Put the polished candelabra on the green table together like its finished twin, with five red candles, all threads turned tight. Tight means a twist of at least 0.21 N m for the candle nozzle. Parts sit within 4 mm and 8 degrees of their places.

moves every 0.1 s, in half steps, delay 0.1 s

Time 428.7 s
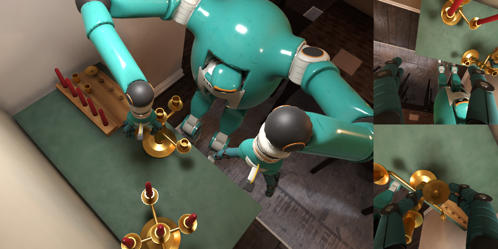C561 R483697344497600500400497492049t500466645i512533646m488533646e448620407 L551644294500600500414500552126t500575645i512426647m488426647e617618308

R500498500
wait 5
Rt500502500i500498500m500499500
Rt500501500i500499500m500499500
Rt500499500i500501500m500501500
Rt500497500i500503500m500503500
Rt500496500i500504500m500504500
Rt500496500i500504500m500504500
Rt500496500
Rm500502500
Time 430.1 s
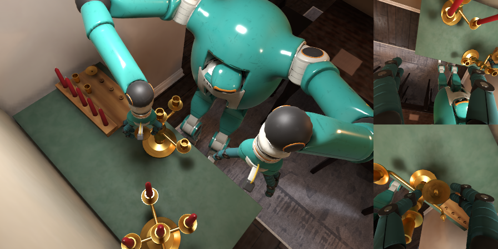C561 R483697344497600500400497492059t500461645i512538646m488537646e448620407 L551643294500600500414500552126t500575645i512426647m488426647e617617308

R500492500
R499474502
R488464511500506500500
R470470532500518500500 L500500500
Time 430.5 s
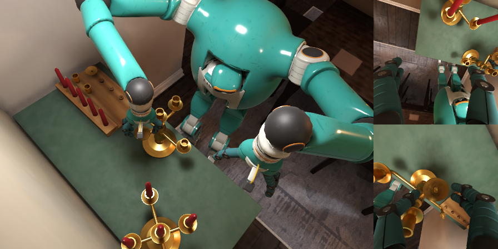C561 R482692345497600500400497494061t500460645i512538646m488538646e447618409 L551643294500600500414500552126t500575645i512426647m488426647e617617308

R454482555500526500500
R444492576500532500500
R441502586500536500500
R444510589501536498500e476500597
